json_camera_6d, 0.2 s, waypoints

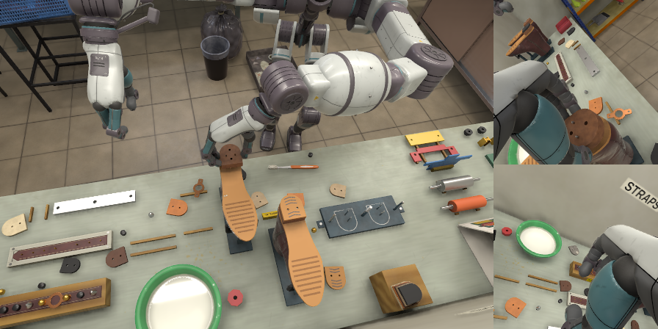R -268 -99 668, -3 51 86, -7 86 -51, 30, tips 24 24 133, 24 93 135, 9 54 92. L -44 -26 787, -1 60 80, 98 -14 12, 51, tips 22 -21 153, 30 -92 155, 6 -93 155. Base. Camera 909, 3 -51 -86
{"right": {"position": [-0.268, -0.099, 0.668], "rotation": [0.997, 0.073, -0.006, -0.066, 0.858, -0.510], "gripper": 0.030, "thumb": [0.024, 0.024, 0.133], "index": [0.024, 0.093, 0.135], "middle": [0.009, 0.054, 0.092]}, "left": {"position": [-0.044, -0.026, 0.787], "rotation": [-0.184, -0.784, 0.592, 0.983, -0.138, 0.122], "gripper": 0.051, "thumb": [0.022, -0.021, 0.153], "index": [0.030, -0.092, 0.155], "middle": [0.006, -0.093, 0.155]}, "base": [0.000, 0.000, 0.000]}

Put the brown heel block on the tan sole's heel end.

{"right": {"position": [-0.268, -0.099, 0.668], "rotation": [0.997, 0.073, -0.007, -0.066, 0.858, -0.510], "gripper": 0.029, "thumb": [0.024, 0.023, 0.133], "index": [0.024, 0.093, 0.135], "middle": [0.009, 0.054, 0.093]}, "left": {"position": [-0.044, -0.025, 0.787], "rotation": [-0.183, -0.784, 0.592, 0.983, -0.137, 0.123], "gripper": 0.036, "thumb": [0.024, -0.050, 0.147], "index": [0.030, -0.074, 0.151], "middle": [0.006, -0.083, 0.152]}, "base": [0.000, 0.000, 0.000]}
